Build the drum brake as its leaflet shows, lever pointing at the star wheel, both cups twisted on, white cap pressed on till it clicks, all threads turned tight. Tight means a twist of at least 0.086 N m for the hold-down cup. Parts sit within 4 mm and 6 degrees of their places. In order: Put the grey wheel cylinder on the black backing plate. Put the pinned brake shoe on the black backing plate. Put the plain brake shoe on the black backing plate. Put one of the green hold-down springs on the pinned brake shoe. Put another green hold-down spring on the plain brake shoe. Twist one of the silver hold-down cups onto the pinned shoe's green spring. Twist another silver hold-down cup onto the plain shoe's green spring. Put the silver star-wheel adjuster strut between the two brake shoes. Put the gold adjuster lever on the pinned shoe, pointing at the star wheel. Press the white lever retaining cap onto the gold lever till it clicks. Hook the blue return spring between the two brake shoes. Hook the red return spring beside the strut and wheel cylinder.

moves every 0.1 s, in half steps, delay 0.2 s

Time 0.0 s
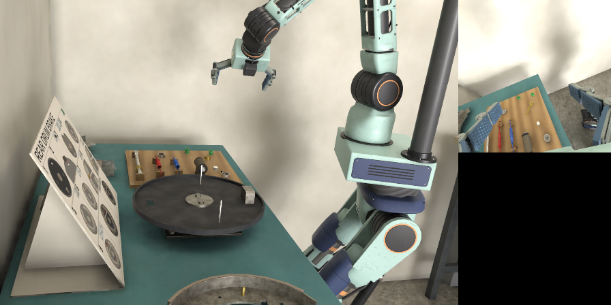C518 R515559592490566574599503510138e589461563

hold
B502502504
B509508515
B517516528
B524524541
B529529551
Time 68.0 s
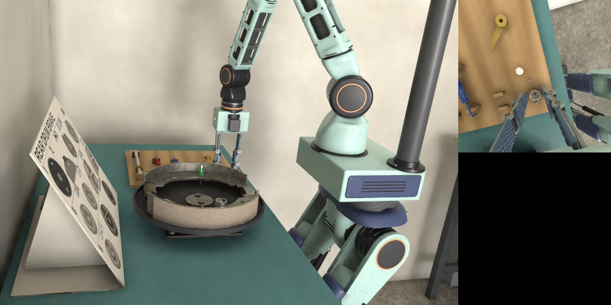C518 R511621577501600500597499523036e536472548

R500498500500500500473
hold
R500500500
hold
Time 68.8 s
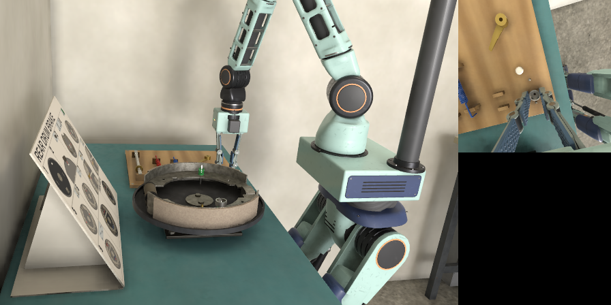C518 R511621577501600500597499523023e536472548

R498474494500498500500
R494448487500492500500
R485434464500480500500
R472432441500466500500
R468432428500460500500
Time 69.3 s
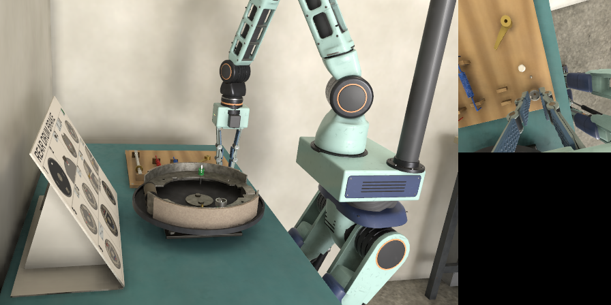C518 R510615575500600500597500526023e541469545

R467436423499458498500
R464448418499454498500
R459458412497450499500
R459470407498450501500
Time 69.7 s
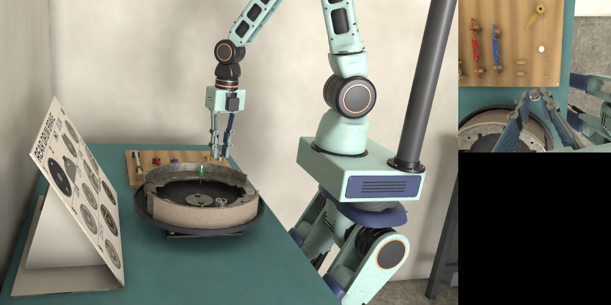C518 R504601561500600500586500552023e555463538

R463482409498452501500
R473500431497464499500
R483514461497478499500
R490514482
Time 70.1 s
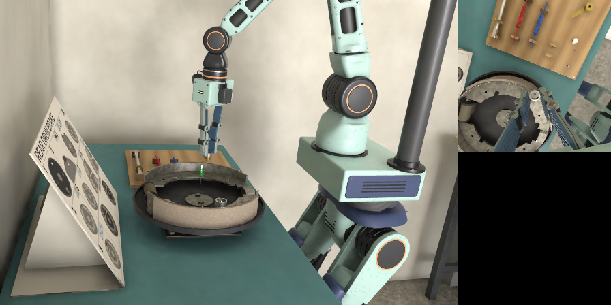C518 R495594542500600500561500579023e557462535

hold
hold
hold
hold
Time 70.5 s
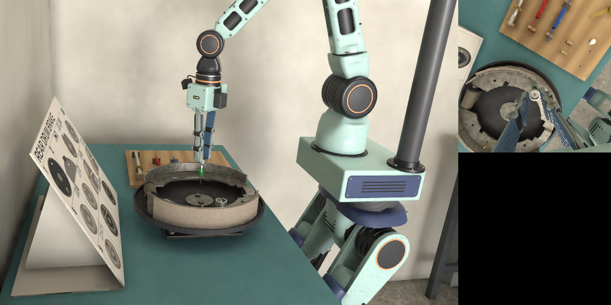C518 R493596536501600499553500585023e554463533

R502502499501500502500
R501504497
R501508497
R499510498
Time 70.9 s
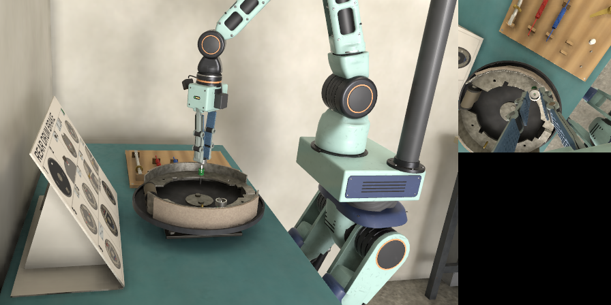C518 R493596536500600500553500585023e554463533

R499512498
R500512500
R500510500
R500508500
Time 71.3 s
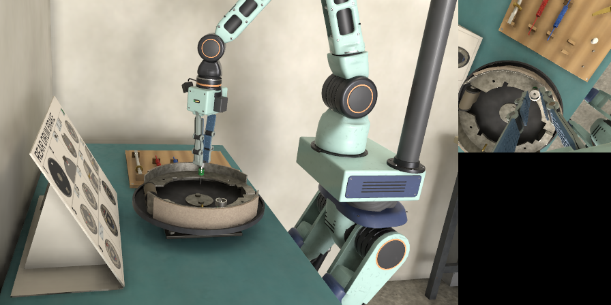C518 R493598536500600500553500585023e553464533

R500506500
R500506500
hold
hold
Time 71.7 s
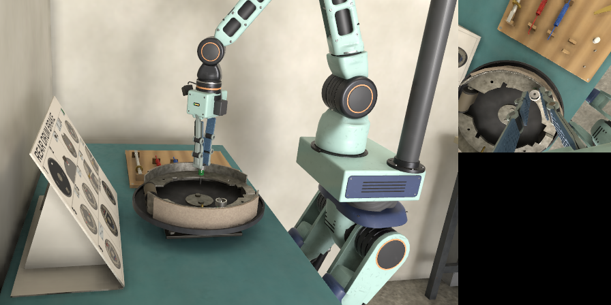C518 R493600536500600500553500585023e551464532

R500502500500530500500
R500502500500564500500
R500502500500588500500
R500502500500602500500e497504478
R500502500500608500500
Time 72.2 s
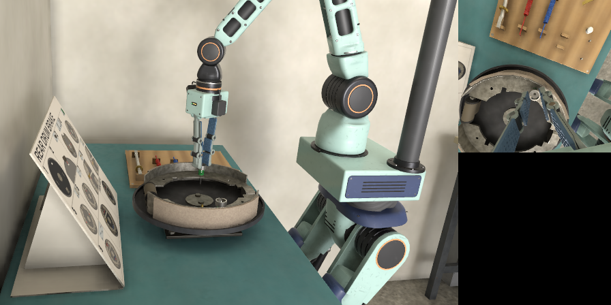C518 R493600536500600500571500570023e551464531

R500502500500608500500
R500502500498610501500
R497502499498610501500
R497502499498604501500
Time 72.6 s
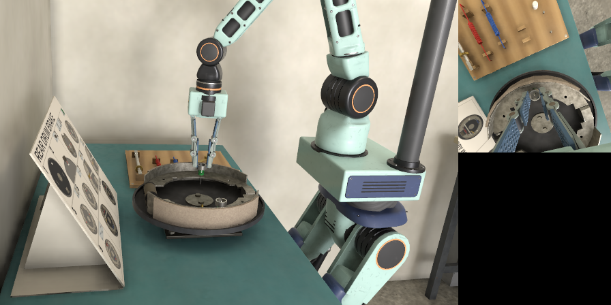C518 R493600536500600500600500498023e551465527

R497502499500594500500e499506474
R497500499500580500500
R498502501498566501500
R499502503498542501500
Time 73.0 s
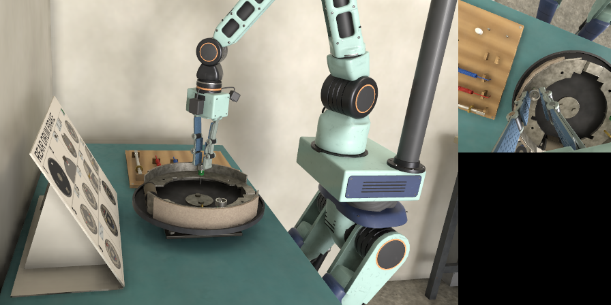C518 R493600536500600500570500428023e551466523

hold
hold
R501502502502502499510
R501502502502502499507
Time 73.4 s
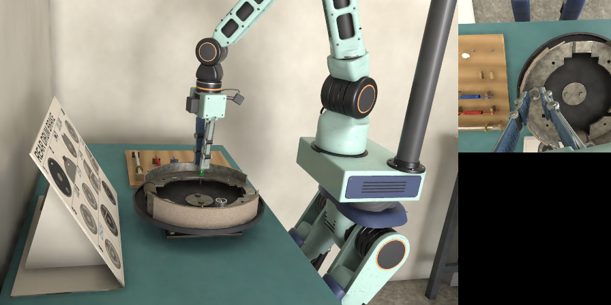C518 R493600535500600500545500411023e551466521

hold
hold
R501502502
hold
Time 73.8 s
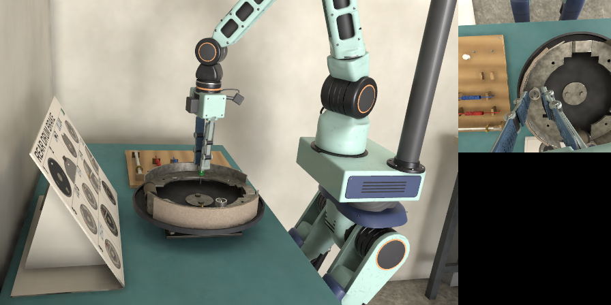C518 R493600536500600500544500410030e551466521

hold
R496480505498496501500
R489462512499488503493
R469472533498472508500
R449496549499456513500
R438506561500448514500
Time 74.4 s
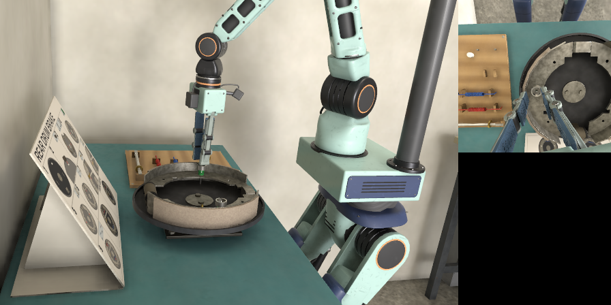C518 R492596537499600500547501412029e554465523

R436506563502446518500
R439510560503448519500
R439516560503448519500
R438522561506448520500
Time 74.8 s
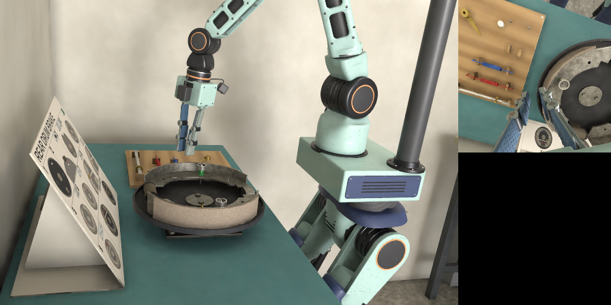C518 R479596549488599497576507435024e547466529

R437528564509448520500e453522549
R439534563509448520500e453526559
R438540561512448521500
R438544561513450523500
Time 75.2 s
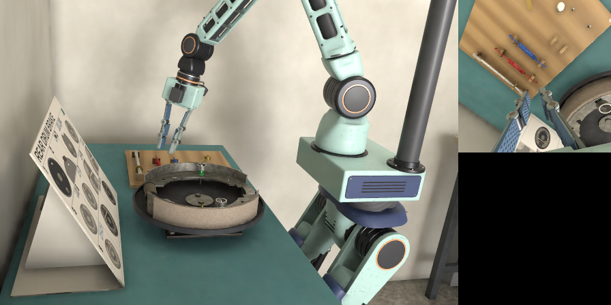C518 R466601563476597494593521469024e537470539

R443542558512454521500
R453534549512462518500e486534589
R466524532510472515500e498526576
R482510517506486508500e503514544
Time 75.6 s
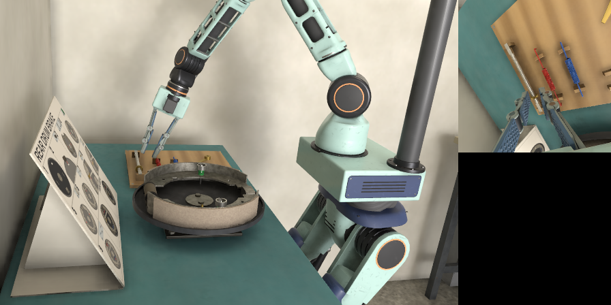C518 R454609574467594491594534503024e528478556

Re503504515
hold
hold
hold
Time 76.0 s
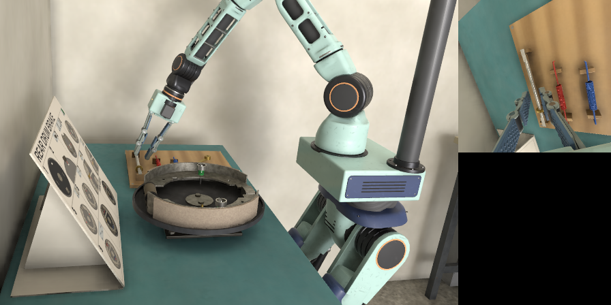C518 R448614581461592490589540521024e528482566

R499500498
hold
R499502498
hold
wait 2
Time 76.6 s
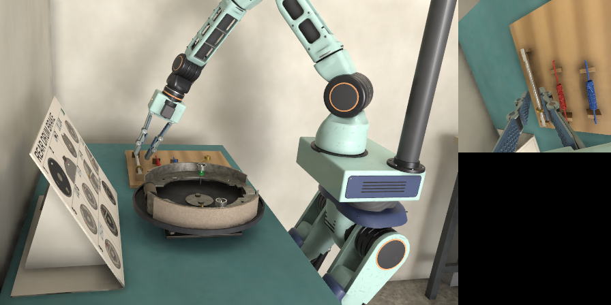C518 R448614581461591490589540521024e528482566

R495514496500498500500
R489530495e486520522
R488534496e485524525
R489524498e490518517
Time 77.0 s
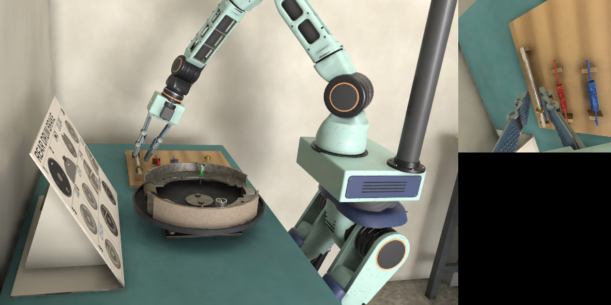C518 R447616580461592490589540521024e527483567

R494512499
R497504499
hold
R500500500500500500476
